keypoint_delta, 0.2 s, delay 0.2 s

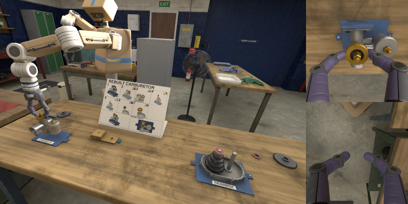R -734 251 1291, 0 100 0, -27 0 -96, 26, tips 0 -22 146, 0 21 147. L -553 406 609, 0 100 0, 98 0 -22, 37, tips 0 27 146, 0 -26 146. Base. Camera 544, 2 44 90, 100 -5 0

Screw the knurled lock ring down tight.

R500500500499500495501500504t500501500i500500500 L500500500462500475537500526t500477492i500532487 B500500500
